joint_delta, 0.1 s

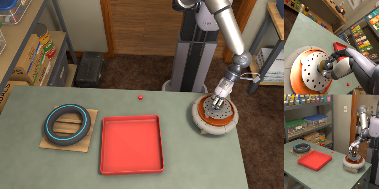R joints 136 -11 27 84 -62 -52 105, 570 -7 166, 0 0 -100, 78 -63 0, 40, tips 13 13 104, 20 66 105, 5 66 105, -9 34 55. Torso joints 830. Base. Camera 1129 -300 984, -58 -3 -81, -5 100 0

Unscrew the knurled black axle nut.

R375444509256613202687491t500505500i500495500m500496500r500500500 B500500500
